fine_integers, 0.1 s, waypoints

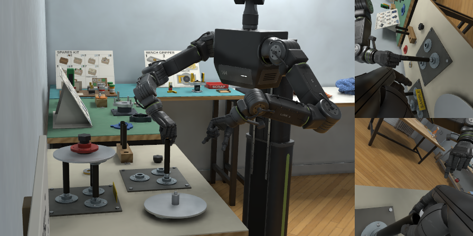R 507 58 161, 2 1 -100, -33 94 1, 7, tips 15 27 105, 14 55 105, 5 38 52, -8 36 47, -18 35 43. L 481 286 201, 57 0 -82, 0 100 0, 61, tips 13 11 103, 13 -89 104, 5 -37 63, -8 -34 56, -18 -33 50. Base. Camera 1575 1510 649, -59 -78 -21, -80 60 2
50686,5825,16145,-5294,30718,147,682,1484,2691,10483,1396,5454,10533,505,3813,5228,-836,3588,4680,-1832,3522,4275,48136,28558,20085,28,25292,24,6081,1270,1061,10321,1257,-8884,10381,479,-3676,6269,-841,-3372,5585,-1834,-3273,5027,0,0,0

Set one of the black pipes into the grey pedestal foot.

50656,5947,15669,-5321,30783,107,0,1712,4495,9865,1591,3686,9918,502,3720,5315,-855,3564,4699,-1780,3478,4303,48131,28553,20090,29,25297,30,6130,1260,1028,10332,1298,-8901,10422,478,-3675,6260,-897,-3390,5584,-1808,-3295,5159,-14,3,7
